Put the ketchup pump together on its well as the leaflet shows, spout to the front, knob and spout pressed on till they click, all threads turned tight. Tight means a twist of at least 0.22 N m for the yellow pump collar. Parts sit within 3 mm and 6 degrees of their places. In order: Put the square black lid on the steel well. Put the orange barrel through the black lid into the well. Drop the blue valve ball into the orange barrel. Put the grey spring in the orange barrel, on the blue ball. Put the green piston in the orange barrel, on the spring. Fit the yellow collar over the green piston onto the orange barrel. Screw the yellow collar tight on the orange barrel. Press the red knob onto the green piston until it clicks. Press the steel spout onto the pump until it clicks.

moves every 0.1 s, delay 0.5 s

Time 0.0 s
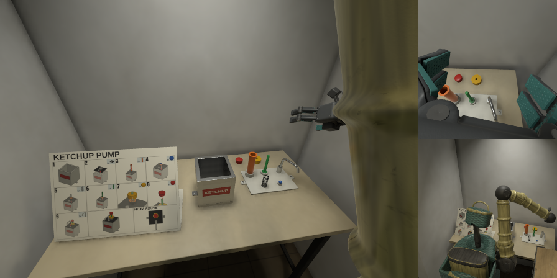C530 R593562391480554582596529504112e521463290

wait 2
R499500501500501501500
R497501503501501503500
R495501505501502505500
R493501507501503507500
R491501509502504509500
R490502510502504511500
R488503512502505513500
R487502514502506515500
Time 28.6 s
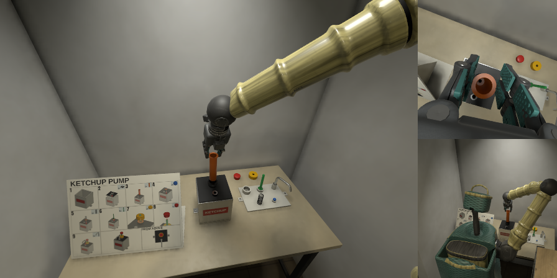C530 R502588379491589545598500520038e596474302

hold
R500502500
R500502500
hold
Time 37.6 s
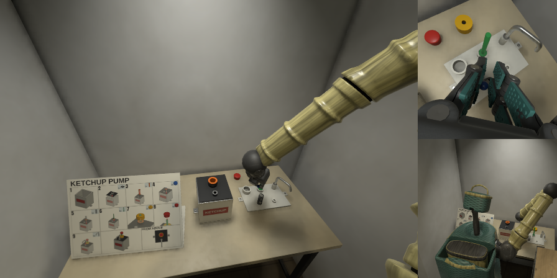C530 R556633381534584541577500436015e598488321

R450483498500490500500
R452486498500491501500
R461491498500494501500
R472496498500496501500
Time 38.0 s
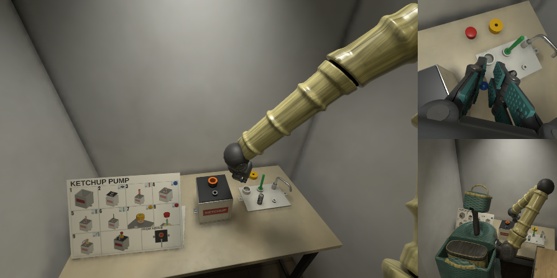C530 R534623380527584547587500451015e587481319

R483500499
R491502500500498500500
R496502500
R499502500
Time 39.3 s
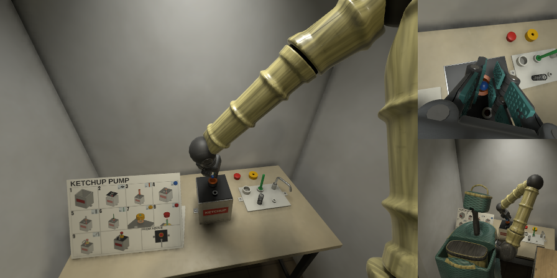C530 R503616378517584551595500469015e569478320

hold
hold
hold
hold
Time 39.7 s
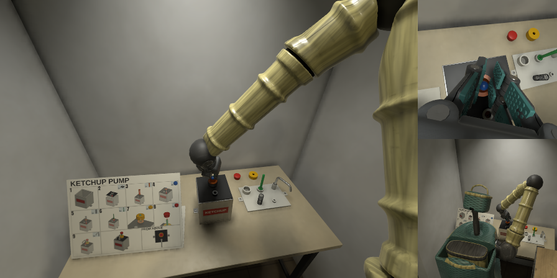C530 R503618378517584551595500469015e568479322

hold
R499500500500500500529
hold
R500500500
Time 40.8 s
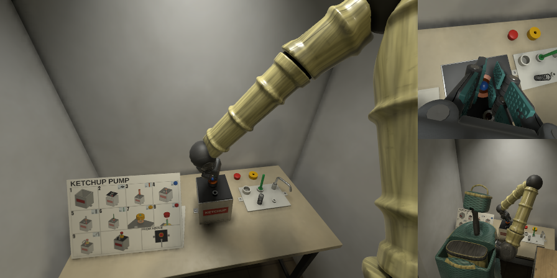C530 R503620379517584551595500469015e568480323

R501495498500501500500
R503487496500502500500
R515486496500504500500
R533495497499508500500
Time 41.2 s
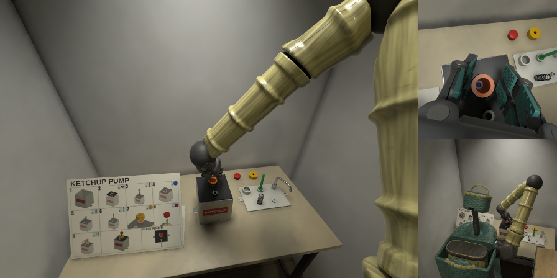C530 R503620379517584551595500469044e568480323

R546506500499512500500
R551515501500515500500
R551519501500517500500e516506503
R551521502500519500500
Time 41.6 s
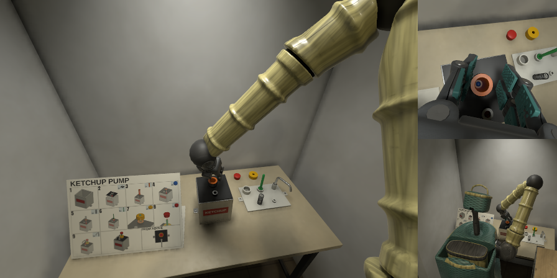C530 R504617378518584551595500467044e569478321

R551523502500519500500
R551525502500519500500
R549525503500518499500
R546526503500516499500
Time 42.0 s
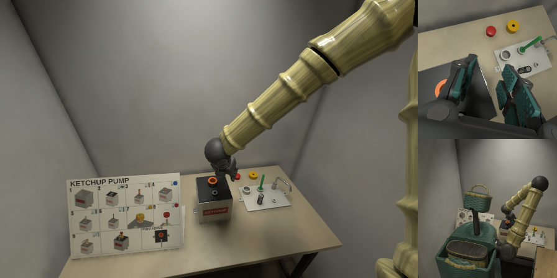C530 R522619377525585547588500452044e579478318

R539526502499513500500
R529522501500510500500
R518516501500506499500
R509510501500503499500
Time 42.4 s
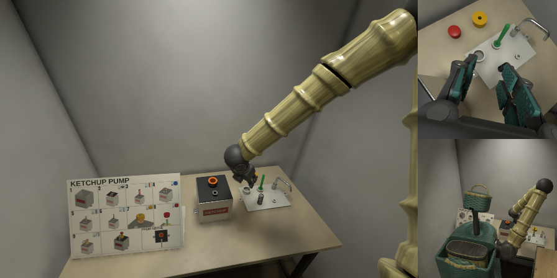C530 R544629378536585538571501430044e587483321

R503505500
R501503499500501500500
hold
hold
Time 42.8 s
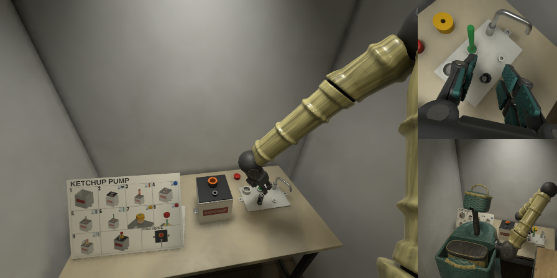C530 R561640378543585529555500417044e594491326

hold
hold
R500511501
R499521501501500500500
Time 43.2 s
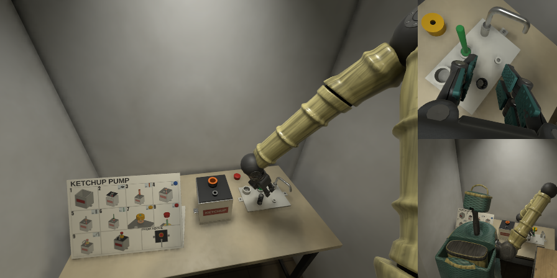C530 R564643379545585527553500415044e594493328

R499520501
R500512500
R500506499
R499503500
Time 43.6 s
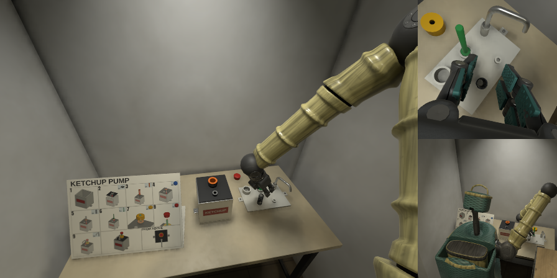C530 R564643379545585527553500415044e594493328

R499502501
R500501500500499500500
hold
hold
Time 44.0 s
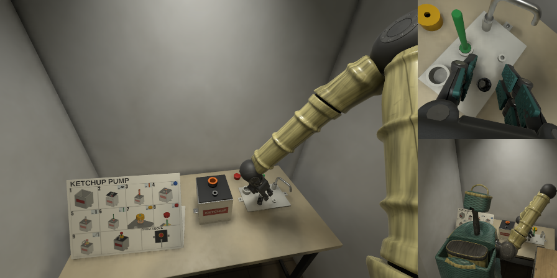C530 R564651379545585528553500415044e592498334

R500499500500500500474
hold
hold
R499500500
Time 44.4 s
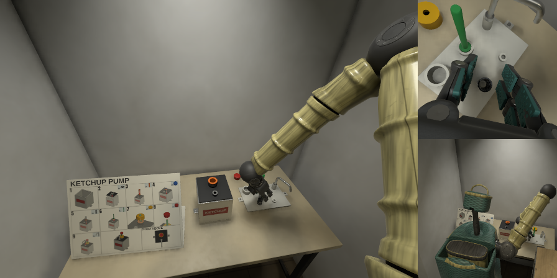C530 R564652379545585528553500415044e592499334

hold
hold
R500498500
R500486500
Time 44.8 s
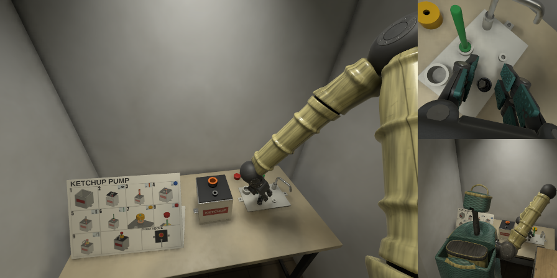C530 R564652379544585528553500415030e593499334

R499472500
R493464499500497500500
R485463499500493500500
R474463499500488500500
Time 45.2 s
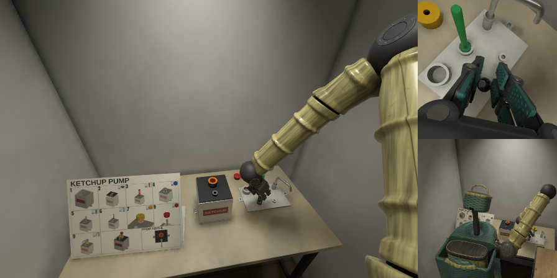C530 R564652379544585528553500415023e592499334

R466464499500484500500
R462466499500482499500
R462469499500482499500
R463472500500482500500
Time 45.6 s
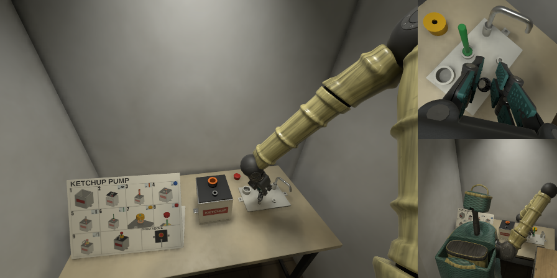C530 R563642379544585529555501416023e594492327

R464474500500481501500
R463476500500481501500
R462477499500482500500
R460477499500482500500
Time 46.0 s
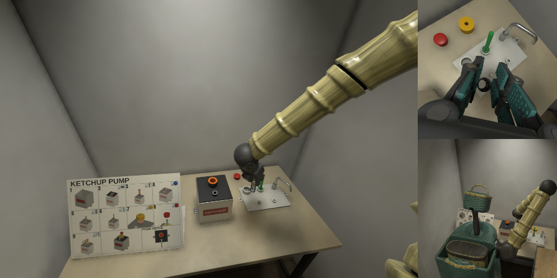C530 R550626379537585538572500431023e591482318

R458478499499481500500
R456481499499482501500
R455484499500484501500
R462493500500488501500
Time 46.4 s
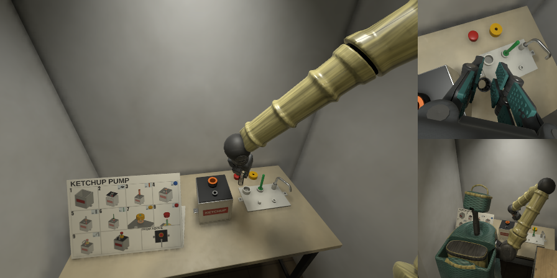C530 R533614379524585547589500454023e590477311

R473502499500492501500
R486507500500495501500
R495507501
R499504500500499500500
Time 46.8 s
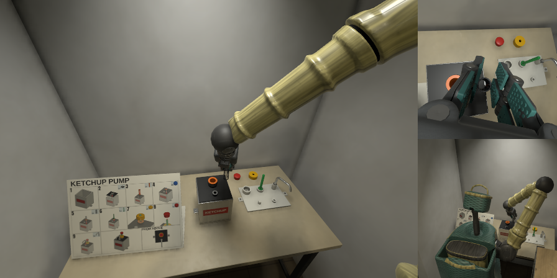C530 R515605379511585551598500479023e587474308

R500502500
R500501500
hold
hold
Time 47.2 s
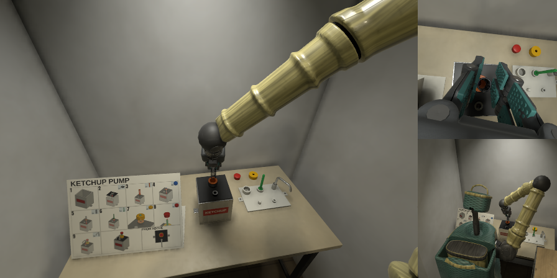C530 R503604378503585552600500493023e582474311

hold
R500503499
R500507499
R500508500
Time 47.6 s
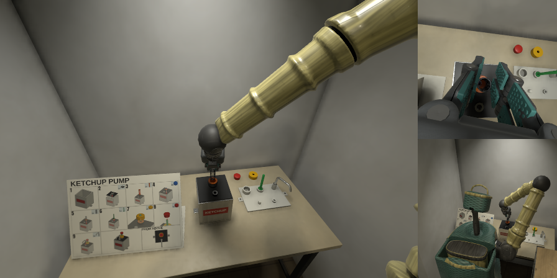C530 R503605379503585552600500494023e582475312

R500507500
R500505500
R499503500
hold
hold
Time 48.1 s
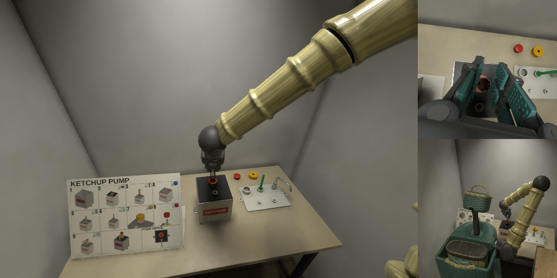C530 R503607378503585552600500494023e581475313

hold
R500508499
R500517499
R500521500
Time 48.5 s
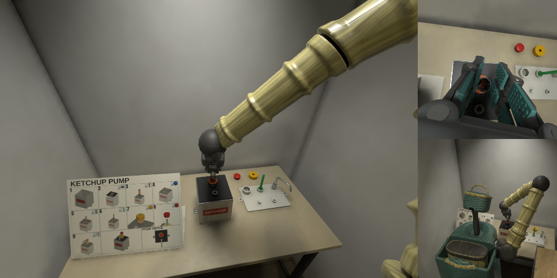C530 R503609379503585552600500494023e580476315

R499519500
R500513499
R500507500
R500504500
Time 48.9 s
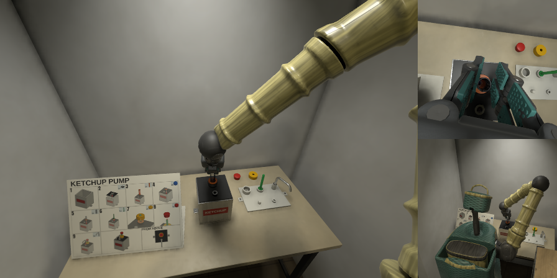C530 R503612378503585552600500494023e579477316

R500503500
hold
hold
hold
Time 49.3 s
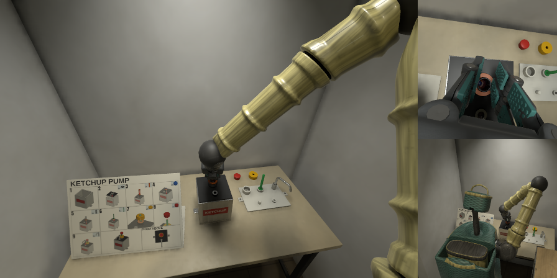C530 R503619378503585552600500494023e577480321

R500500500500500500515
hold
hold
hold
R500494498
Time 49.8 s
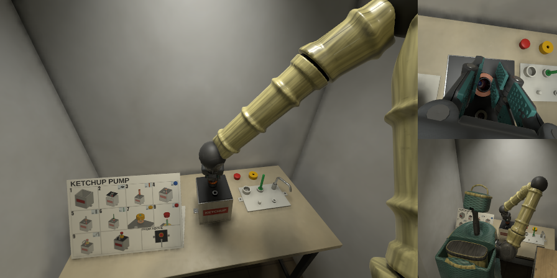C530 R503620378503585552600500494023e576481322

R501485496
R509482498500503500500
R523487503501506500500e514493485
R537497510500510500500e518498489
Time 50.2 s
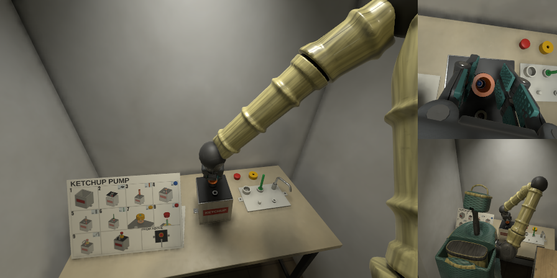C530 R503620378503585552600500494038e577481322

R545504514500513500500e521504495
R548509516500516500500
R549512517501517499500
R548514517501518499500
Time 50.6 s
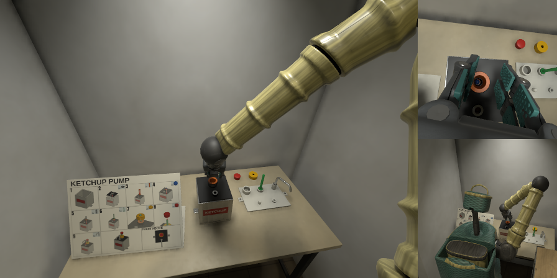C530 R506615378504585553600500491038e579478318

R547514516500519499500
R547515516500519499500
R547515517501518499500
R546515517501517499500
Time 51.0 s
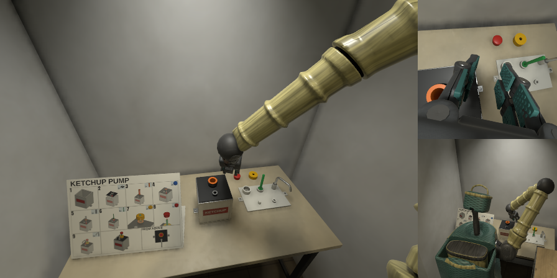C530 R525617384515585551596501471038e588479315

R545516516501515499500
R538514514501512499500
R528510510500508500500
R518506507500505500500
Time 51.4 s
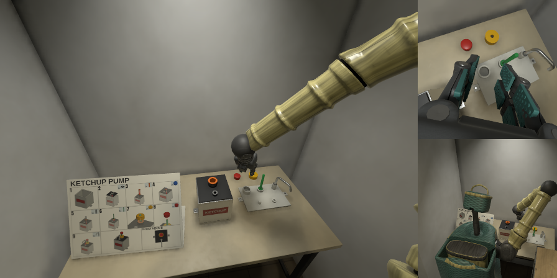C530 R546623391529585545584500446038e595484318

R510503504
R505502502500501499500
R503501501500501499500
hold
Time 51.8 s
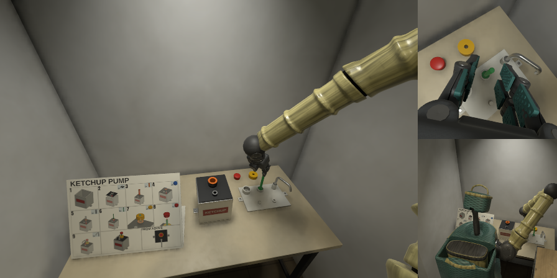C530 R565630397538584539571500430038e600489321

hold
hold
hold
R499513500500500500494
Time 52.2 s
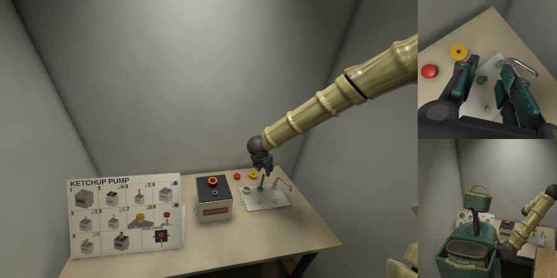C530 R569631399539584537569500427038e603491322

R499527500
R500530500
R500525500
R500516499
R499510499
R499506500
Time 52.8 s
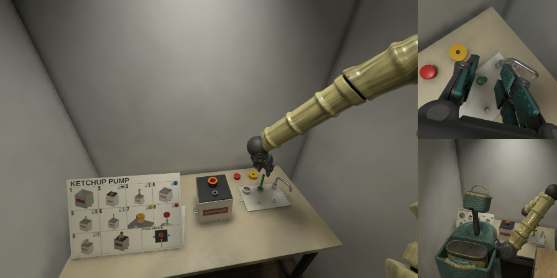C530 R569633399539584537568500427033e602493324

R500504500
R500501500
hold
hold
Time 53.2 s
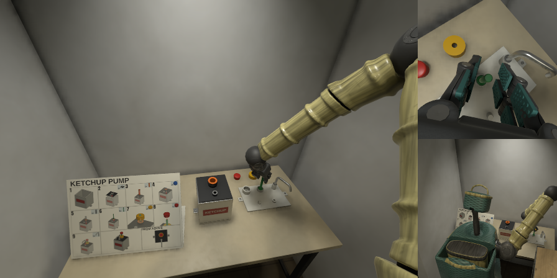C530 R569644399540584537568500427032e600499331

hold
R500500500500500500468
hold
hold
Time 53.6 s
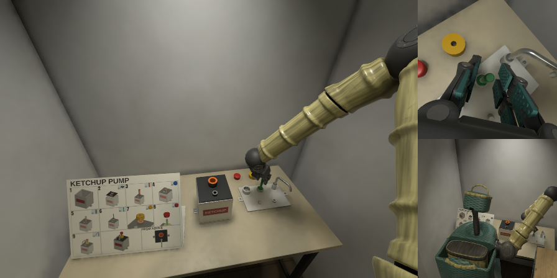C530 R569646399539584537568500427032e600500332

hold
hold
hold
R499497500
R499487500
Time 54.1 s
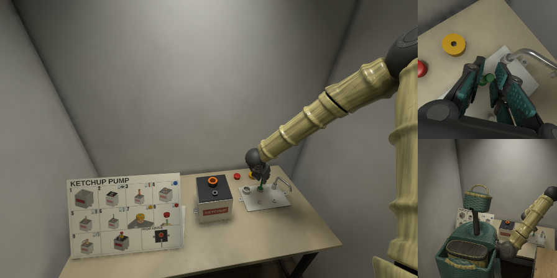C530 R569646399539584537568500427011e600500332

R498475499e500483484
R489467495500498500500e498478480
R478464491500495500500e495477480
R469464489500493500500e491476481
R463465488500492500500
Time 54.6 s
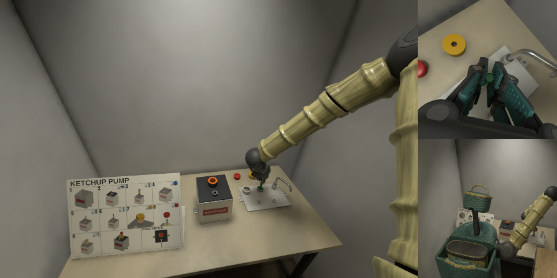C530 R569645399539584537568500427010e600500331

R461467486500491500500
R460468485500491500500
R458470485500490500500
R457471486500490500500
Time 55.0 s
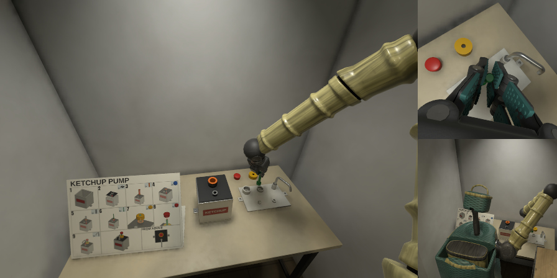C530 R563631397537584539572500431010e600491324

R456473485499490500500
R456473484499490500500
R455475484500490501500
R455477485500490501500
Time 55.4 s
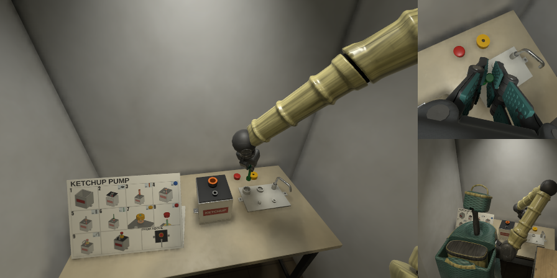C530 R546617391532584544581500441010e594482316

R455481485500491500500
R456486485500492500500
R465494488500494501500
R476502492500496501500
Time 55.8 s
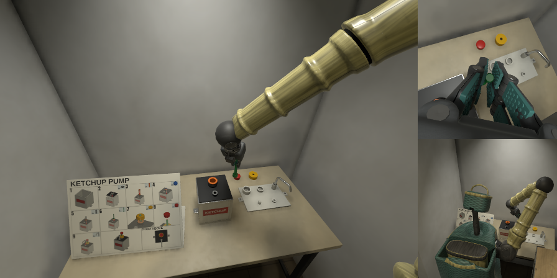C530 R526605384525584548589500454010e587475310

R487506496
R495506499
R498504499
R500503499
